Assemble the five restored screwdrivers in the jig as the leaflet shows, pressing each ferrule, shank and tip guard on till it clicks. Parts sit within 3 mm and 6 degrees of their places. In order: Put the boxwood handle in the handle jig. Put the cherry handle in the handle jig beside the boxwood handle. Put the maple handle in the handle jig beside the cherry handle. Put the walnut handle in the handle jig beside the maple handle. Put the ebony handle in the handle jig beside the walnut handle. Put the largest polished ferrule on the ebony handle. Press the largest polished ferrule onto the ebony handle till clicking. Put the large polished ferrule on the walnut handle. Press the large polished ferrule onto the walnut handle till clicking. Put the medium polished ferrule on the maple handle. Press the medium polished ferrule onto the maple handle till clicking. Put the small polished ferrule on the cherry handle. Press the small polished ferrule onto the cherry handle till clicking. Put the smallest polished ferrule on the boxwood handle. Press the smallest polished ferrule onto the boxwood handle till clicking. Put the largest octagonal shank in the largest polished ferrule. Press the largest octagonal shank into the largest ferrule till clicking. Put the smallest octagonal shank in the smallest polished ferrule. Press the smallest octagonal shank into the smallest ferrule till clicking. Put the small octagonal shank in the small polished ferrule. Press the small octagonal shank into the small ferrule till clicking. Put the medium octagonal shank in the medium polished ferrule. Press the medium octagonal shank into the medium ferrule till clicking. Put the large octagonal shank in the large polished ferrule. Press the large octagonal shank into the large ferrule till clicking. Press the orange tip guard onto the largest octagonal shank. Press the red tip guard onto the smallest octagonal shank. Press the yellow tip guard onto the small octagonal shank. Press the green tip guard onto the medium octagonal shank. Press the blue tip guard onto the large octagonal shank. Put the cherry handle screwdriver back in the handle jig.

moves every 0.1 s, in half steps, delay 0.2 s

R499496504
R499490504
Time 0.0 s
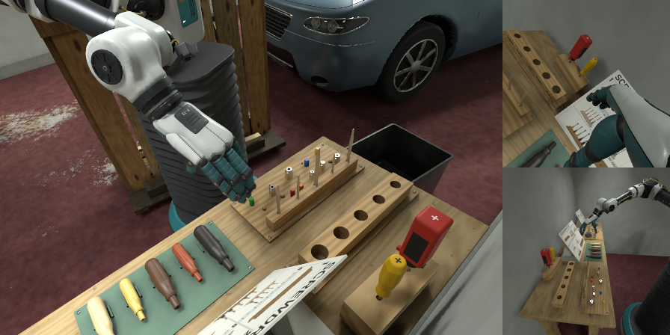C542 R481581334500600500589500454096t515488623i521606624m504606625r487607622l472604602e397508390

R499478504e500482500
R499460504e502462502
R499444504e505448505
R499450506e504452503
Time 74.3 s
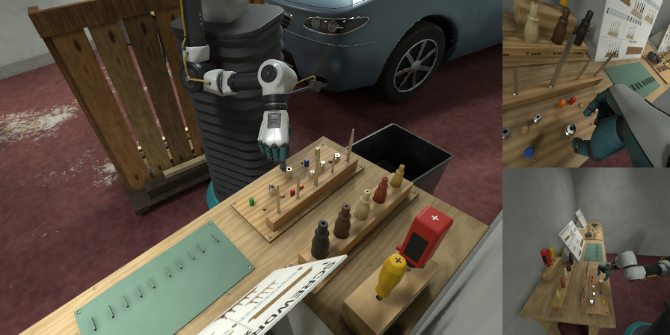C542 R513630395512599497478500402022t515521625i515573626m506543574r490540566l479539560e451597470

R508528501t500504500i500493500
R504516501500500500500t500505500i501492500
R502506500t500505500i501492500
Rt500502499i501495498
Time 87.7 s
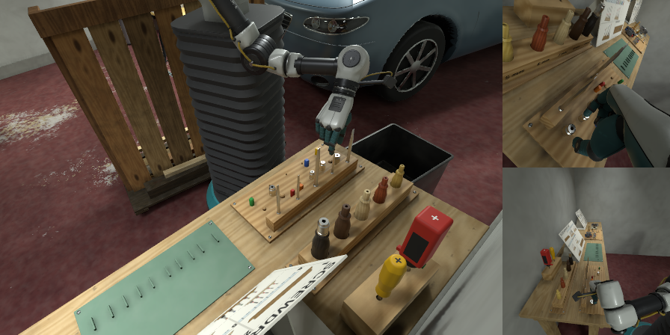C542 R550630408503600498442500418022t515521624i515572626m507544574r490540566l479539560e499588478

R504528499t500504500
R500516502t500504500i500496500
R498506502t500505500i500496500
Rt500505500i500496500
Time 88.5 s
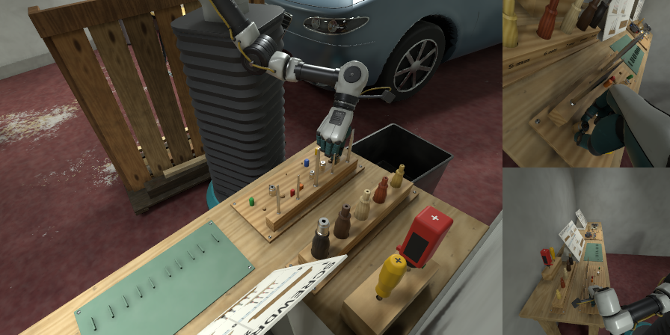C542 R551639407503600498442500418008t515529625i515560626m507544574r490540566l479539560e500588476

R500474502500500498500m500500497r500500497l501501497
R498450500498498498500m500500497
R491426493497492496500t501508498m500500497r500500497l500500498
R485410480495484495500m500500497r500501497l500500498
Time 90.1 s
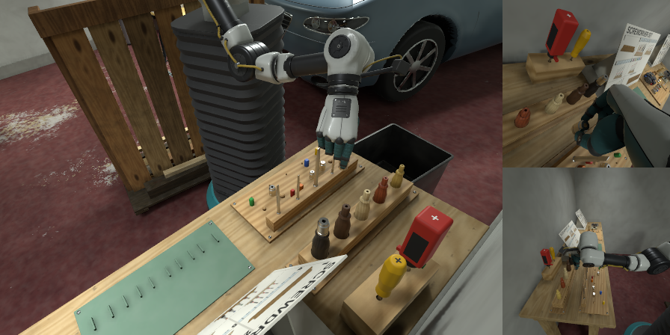C542 R543605364505600499472500404007t515530624i515560626m507544563r490542557l478542551e493578445

R484484423
R489488445498496500500
R495492474
R497494494
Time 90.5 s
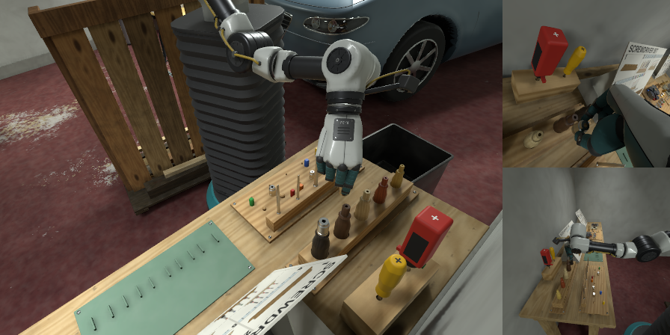C542 R539602344504600500477501403007t515530624i515560626m507544563r490542557l478542551e495567433

hold
hold
R502502502498500500500
R506508499
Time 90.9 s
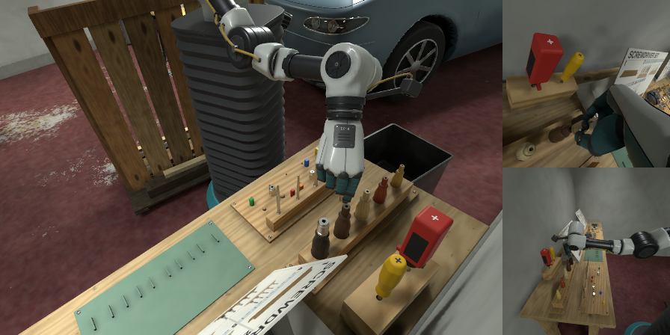C542 R538602340504600500478500402007t515530624i515560626m507544563r490542557l478542551e496564431

R506510499
R504506499
R500504502
R499506504
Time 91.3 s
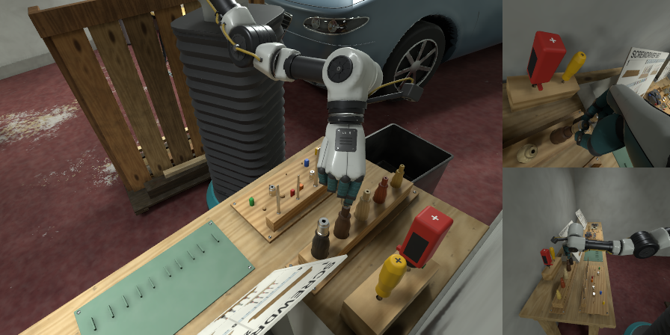C542 R539604339504600499478500402007t515530624i515560626m507544563r490542557l478542551e497563431

R499510504
R498510502t500507498i501491497r499501500
R498504502
hold
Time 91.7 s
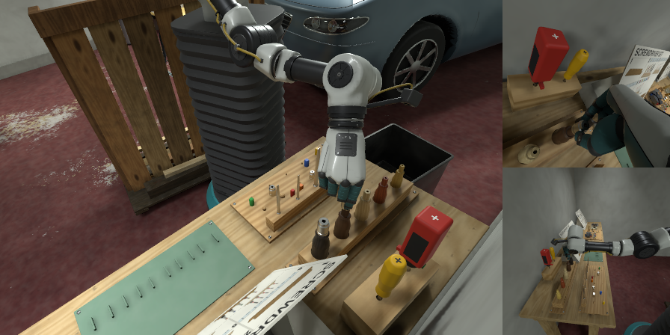C542 R539606339504600499478500402007t515530624i515560626m507544563r490542557l478542551e497563431

hold
hold
hold
R499494504
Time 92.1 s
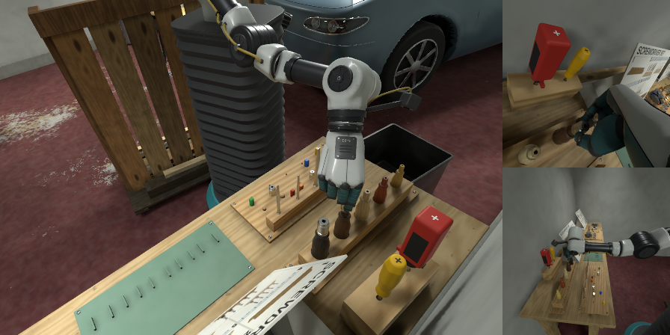C542 R539607339504600499478500402007t515529624i516559625m507544563r490543557l478542551e497563431

R497494504
hold
hold
hold
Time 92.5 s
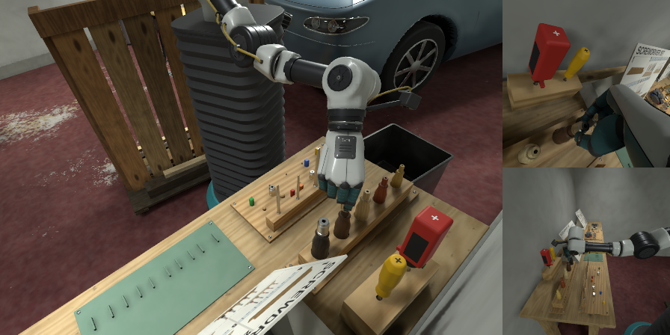C542 R539607339504600499478500402007t515529624i516559625m507544563r490543557l478542551e497563431

R501504504
R501514504
R501518506
R501514506
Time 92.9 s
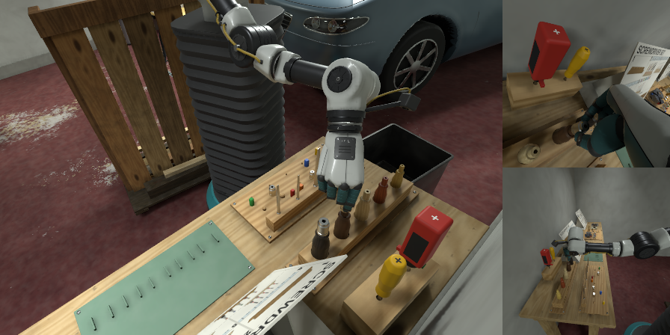C542 R539608339504600499478500402007t515529624i516559625m507544563r490543557l478542551e497563432

R501506504
hold
R499496504
hold
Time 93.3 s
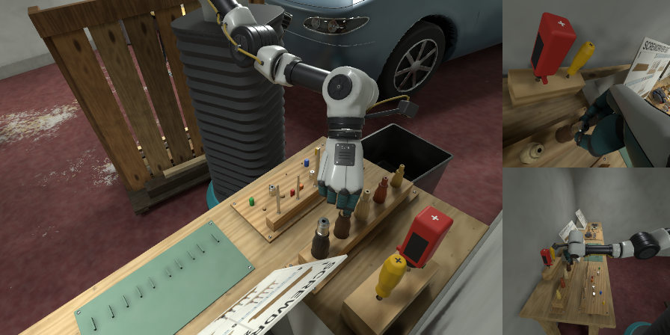C542 R539611340504600499478500402007t515529624i516559625m507544563r490543557l478542551e497564432

hold
Rt500504499i500496499
R498492502t500499500i500499500
R498482502t500498500i500502500
R499472504t500496500i500504500
R499468508t500496500i499505500
R500472514t500498500i499506500m500500502r500499502l500499501
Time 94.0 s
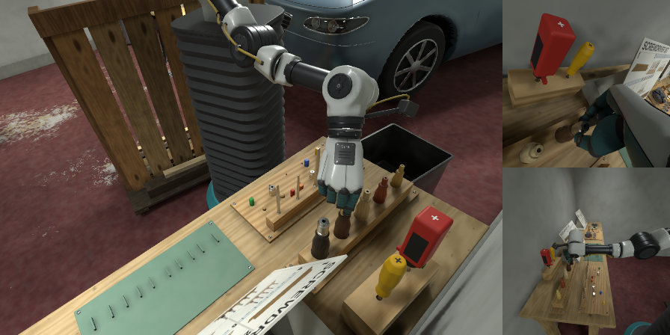C542 R539611340504600499478500402010t515527624i516560626m507544563r490543557l478542551e497564432

R503482524t500501500m500498504r500498503l501498503
R506494533m500499507r500498504l500499502
R505504526m499500504r501497504l501499505
R502508512m499500503r501498503
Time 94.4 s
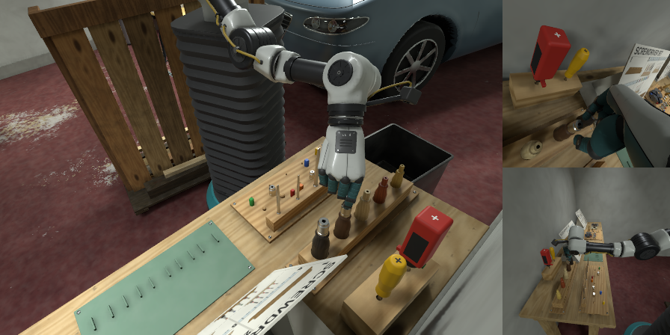C542 R540606342504600499478500402015t515525624i515567625m507544565r490541559l478541553e496565433

R501512504m500500502r500500502l501499504
R499514504m500500502r500500502l500500502
R499518504m500500502
R499520504m500500502r500501501l500500501
